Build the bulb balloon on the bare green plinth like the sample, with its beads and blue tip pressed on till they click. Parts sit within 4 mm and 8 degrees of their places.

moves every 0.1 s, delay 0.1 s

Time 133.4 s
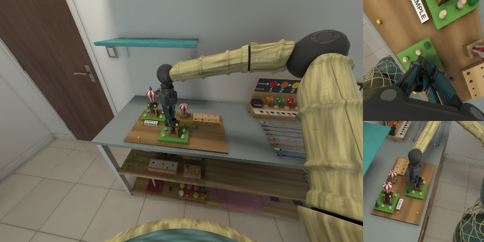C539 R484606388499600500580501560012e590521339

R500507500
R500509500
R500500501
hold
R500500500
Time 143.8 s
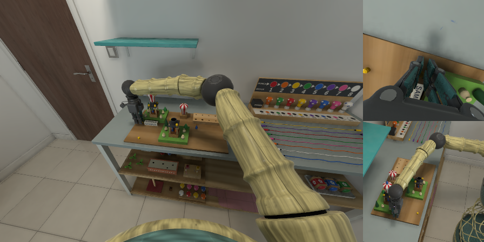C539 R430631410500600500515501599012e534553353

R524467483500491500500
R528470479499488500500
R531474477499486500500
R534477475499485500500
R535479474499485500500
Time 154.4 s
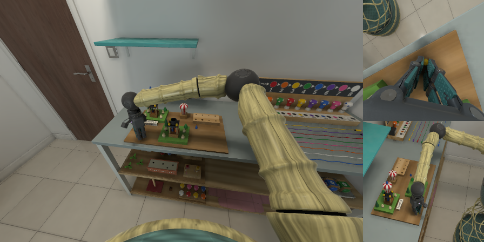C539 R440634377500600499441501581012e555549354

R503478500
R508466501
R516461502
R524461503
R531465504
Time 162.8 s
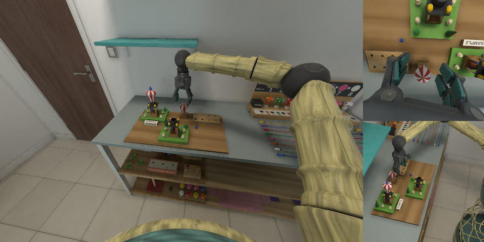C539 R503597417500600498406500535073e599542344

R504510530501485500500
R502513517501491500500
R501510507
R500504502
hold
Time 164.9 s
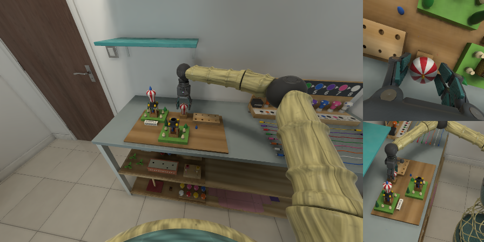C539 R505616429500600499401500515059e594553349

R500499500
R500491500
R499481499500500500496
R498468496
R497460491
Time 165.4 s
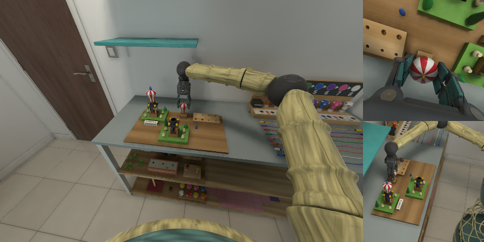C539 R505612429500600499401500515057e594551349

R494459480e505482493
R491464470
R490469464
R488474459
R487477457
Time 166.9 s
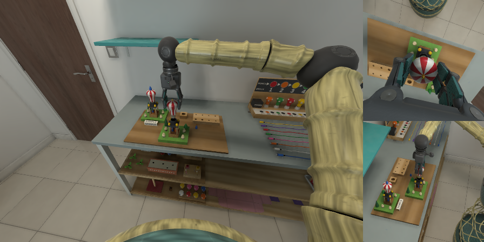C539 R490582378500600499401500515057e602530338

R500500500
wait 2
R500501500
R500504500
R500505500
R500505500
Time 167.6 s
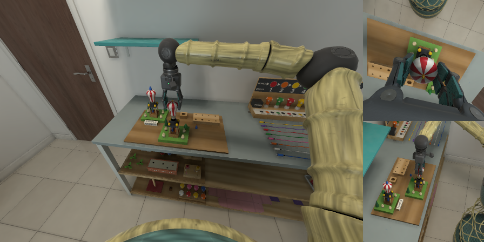C539 R490583379500600499401500515057e602530338

R500505500
R500506499
R500506499
R499505500
R499504500
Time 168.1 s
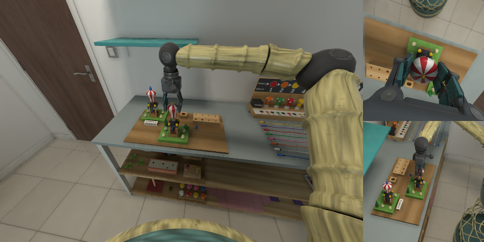C539 R490586378500600499401500515057e603532339

R500505500
R500505500
R500505500
R500505500
R500505500
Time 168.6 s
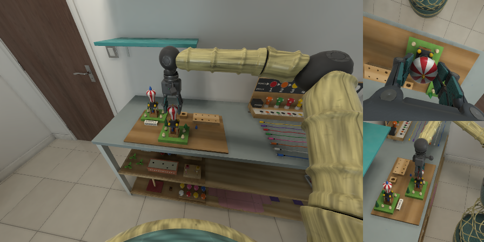C539 R490589379500600499401500515057e603533339

R500504500
hold
hold
R500500500
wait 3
R499500500500500500510
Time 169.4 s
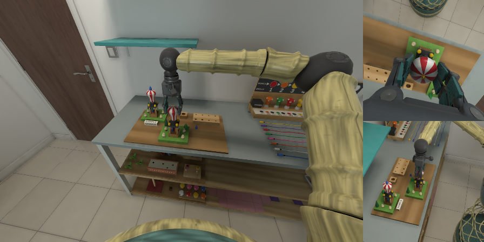C539 R490590379500600499401500515057e603533339

hold
hold
hold
R500497500
R500490500
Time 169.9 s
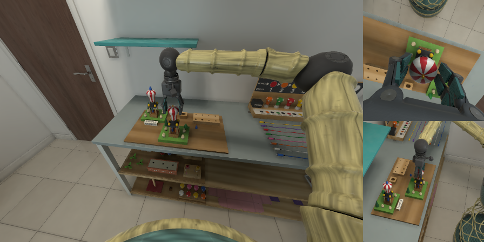C539 R490590379500600499401500515067e603533340

R500479500
R501465500
R509463504
R524480513
R536502520500500500460
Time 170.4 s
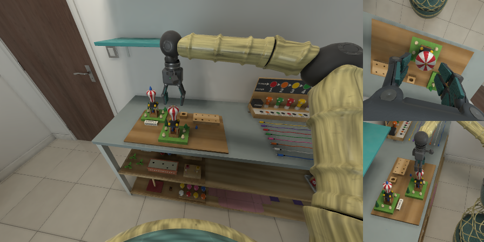C539 R493576380500600499401500515067e604528337

R539519521
R536528519
R532533517
R529537516
R527540515
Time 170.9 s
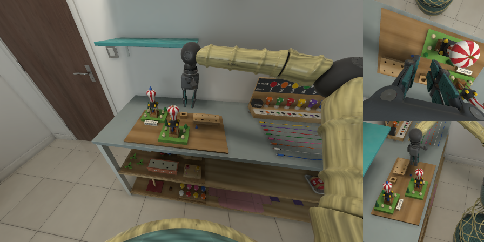C539 R513589391500600499401500515027e617536334

R524542513e516525500
R520544510
R515545508
R511544506
R507539504
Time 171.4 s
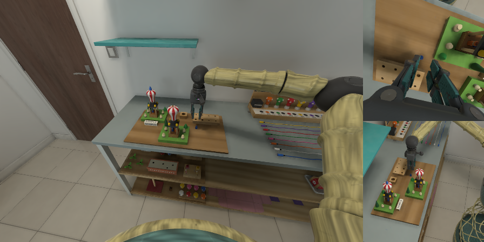C539 R524613397500600499401500515027e625548333

R503531501
R500521500
R500511500
R500503500
hold
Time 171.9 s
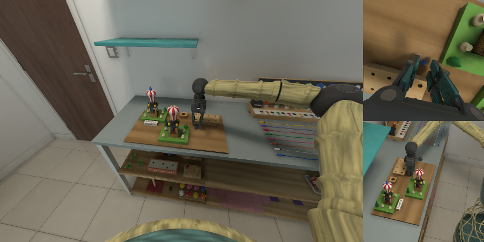C539 R526626398500600499401500515027e626555334

hold
R499504500
R498510500
R499516500
R500519500e501512502
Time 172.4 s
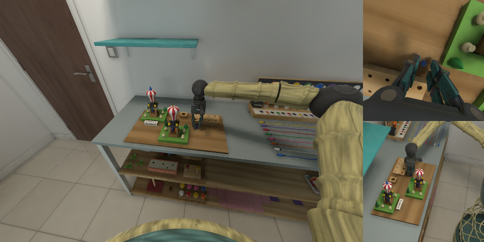C539 R525628398500600499401500515027e626556335

R500515499
R500509500
R499503500
hold
R500500500500499500473
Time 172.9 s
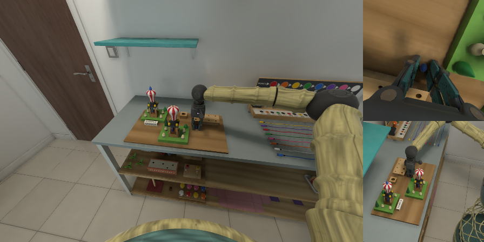C539 R525634398500600499401500515027e626559336

hold
hold
hold
R499498499
R499492499
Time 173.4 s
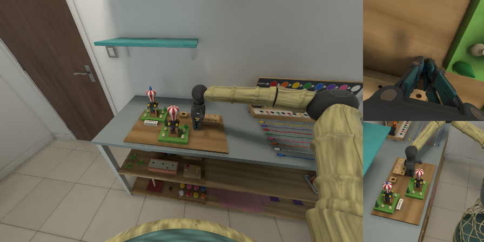C539 R525634398500600499401500514011e626559335

R499484500
R498472499
R496462498
R493456496
R489454494
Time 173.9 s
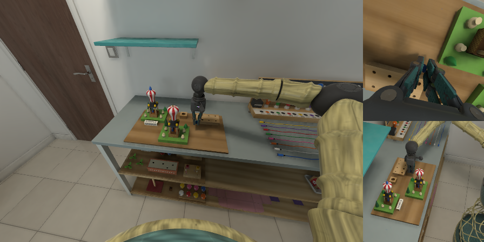C539 R524620397500600499401500514011e626554334

R485456492e491481500
R482457491e489482501
R480459489e487480501
R477460487
R474463486
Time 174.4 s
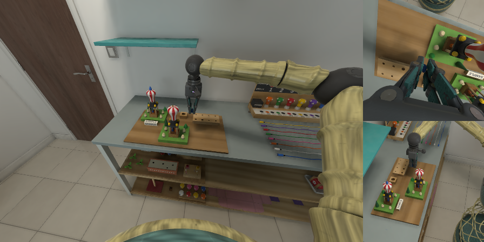C539 R515596392500600499401500514011e620542334

R472466486
R470468484
R469470483
R468474483
R469481484
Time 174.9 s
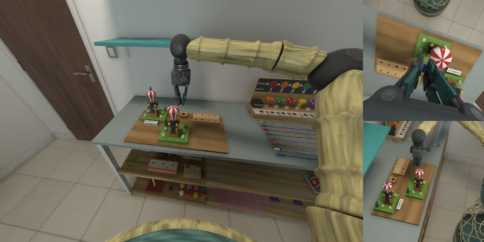C539 R499578383500600499401500514011e609531335

R477493488
R486503492
R494506496
R498504499
hold
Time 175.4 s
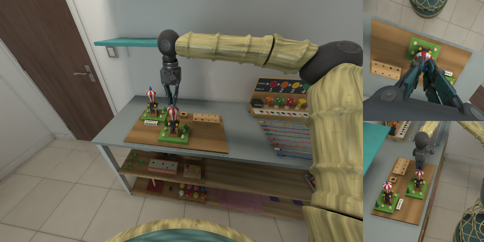C539 R490576379500600499401500514011e602527337

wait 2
R500501500500501500500
R501503500
R501505499
R501505499
R500504500
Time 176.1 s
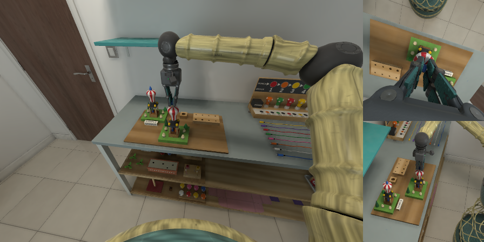C539 R490578379500600499401500515011e602528337

R500504500
R500505500
R500505500
R499505500
R499505500
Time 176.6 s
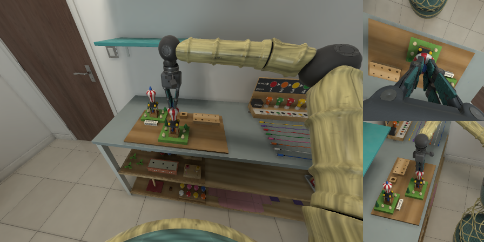C539 R490580379500600499401500515011e603529338

R500507500
R500509500
R500500501
hold
R499500500
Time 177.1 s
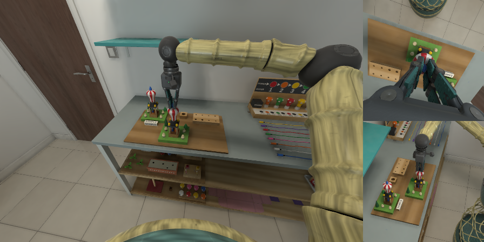C539 R490581379500600499401500515011e603529338

hold
hold
hold
R500500501
R499500501500500500510
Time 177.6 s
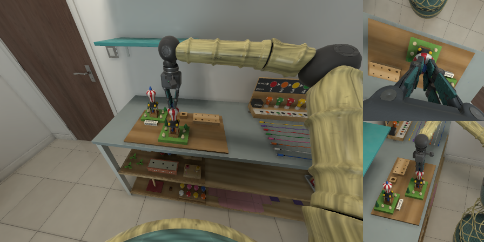C539 R490581379500600499401500515011e602529338

hold
hold
hold
R500498500
R500492500
R500483500
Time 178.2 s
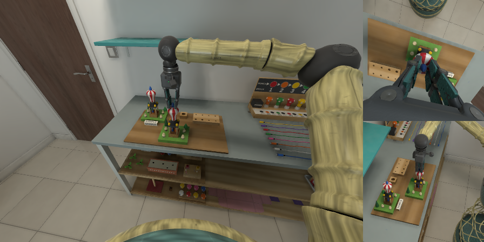C539 R490581379500600499401500515021e602529338

R500469499
R500459498
R501455495
R503458492500500500540
R504467491500500500540
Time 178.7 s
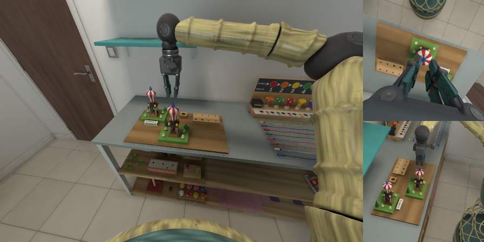C539 R491563378500600499401500515021e601521334

R503476491500500500540
R502486494500500500540
R501494497499500500521
hold
hold
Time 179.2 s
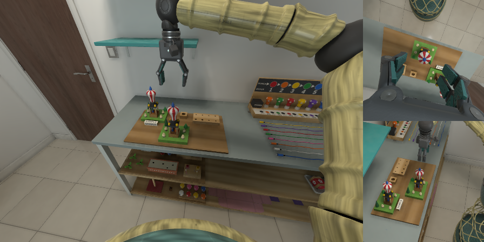C539 R492551374499600499401500515084e602516331

hold
hold
hold
hold
hold
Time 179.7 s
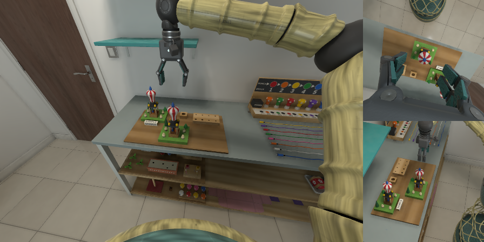C539 R492552374500600498401500515084e601516331

hold
hold
hold
hold
hold
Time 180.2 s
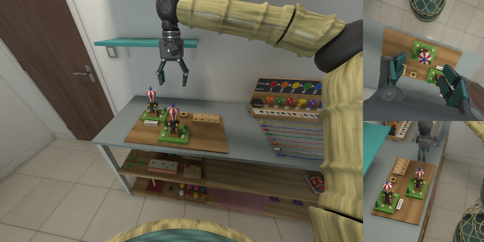C539 R492552374500600498401500515084e601516331

done
